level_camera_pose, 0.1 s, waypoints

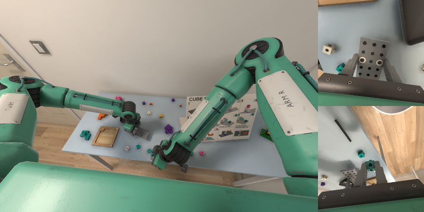R -23 597 175, -42 89 18, -41 0 -91, 19. L -153 660 350, -1 100 1, 36 0 93, 59. Base. Head 6 50. Camera 1488, 0 77 64, 100 0 0
R494649294458589518459500409019 L462665338499600501536500593059 B500500500 E500500

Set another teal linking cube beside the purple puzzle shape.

R494649294458589518459500409000 L461672337499600501524499597049 B500499500
